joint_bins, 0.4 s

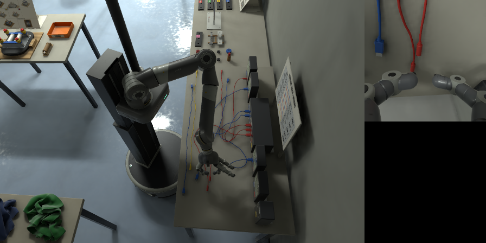R joints -49 81 -58 122 -52 -41 80, 552 -133 79, 29 -34 -89, 89 44 12, 21, tips 0 -23 158, 30 125 157, 0 21 160, -30 125 157. Torso joints 911. Base. Camera 731 -588 1507, -30 42 -86, 89 45 -8

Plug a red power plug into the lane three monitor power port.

146 134 135 117 128 136 137 35 128 128 128 128 128 128 128 128 128 128 128 128 129 128 128 128
